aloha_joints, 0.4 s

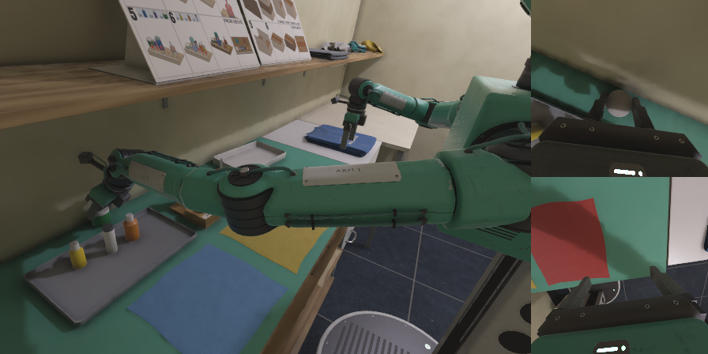R joints 42 69 -36 125 -99 105 -132, 446 -367 163, 0 0 -100, 0 -100 0, 110. L joints 73 23 -77 32 59 -49 -151, 914 384 45, 56 14 -82, 23 -97 -1, 45. Torso joints 606. Base. Camera 237 743 546, 39 -79 -48, -86 -49 10
[1.281, 0.404, -1.336, 0.561, 1.034, -0.851, -2.632, 0.41, 0.731, 1.199, -0.635, 2.187, -1.726, 1.831, -2.310, 1.00, 0.606, 0.000, 0.000, 0.000]

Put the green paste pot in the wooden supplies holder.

[1.297, 0.423, -1.335, 0.602, 1.027, -0.883, -2.616, 0.36, 0.731, 1.199, -0.635, 2.187, -1.726, 1.830, -2.310, 1.00, 0.606, 0.000, 0.000, 0.000]
